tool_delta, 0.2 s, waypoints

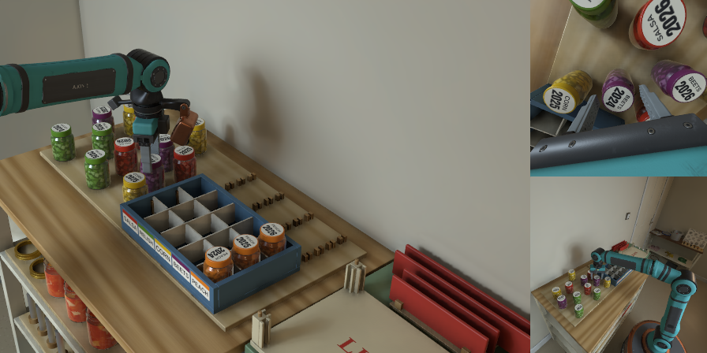R -244 850 1438, 0 100 0, 10 0 99, 68. Camera 946, 2 53 85, 100 -3 0

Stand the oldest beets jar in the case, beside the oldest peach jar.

R500500504500500500500
